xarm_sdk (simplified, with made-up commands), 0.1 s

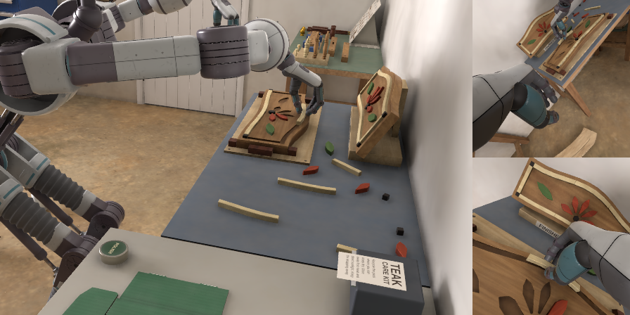R 789 266 62, 4 7 -100, 100 -4 4, 9, tips 21 42 153, 34 72 155, 9 72 154. L 454 681 175, 0 0 -100, -86 51 0, 19, tips 21 -38 154, 34 -77 155, 9 -77 155. Camera 721 -1272 609, -9 89 -44, 99 13 6
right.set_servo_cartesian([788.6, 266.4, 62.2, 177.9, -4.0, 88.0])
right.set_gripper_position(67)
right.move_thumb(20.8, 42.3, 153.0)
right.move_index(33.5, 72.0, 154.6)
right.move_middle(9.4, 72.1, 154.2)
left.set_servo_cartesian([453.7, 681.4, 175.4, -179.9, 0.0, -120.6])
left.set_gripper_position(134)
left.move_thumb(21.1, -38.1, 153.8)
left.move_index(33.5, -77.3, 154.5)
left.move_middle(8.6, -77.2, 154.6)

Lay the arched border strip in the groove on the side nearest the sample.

right.set_servo_cartesian([788.2, 266.8, 59.8, 177.9, -4.0, 88.0])
right.set_gripper_position(0)
right.move_thumb(21.1, 49.5, 151.0)
right.move_index(32.9, 68.4, 153.5)
right.move_middle(8.3, 68.6, 152.6)
left.set_servo_cartesian([453.7, 681.7, 175.3, -179.9, 0.0, -120.6])
left.set_gripper_position(136)
left.move_thumb(21.1, -38.2, 153.8)
left.move_index(33.6, -77.1, 154.9)
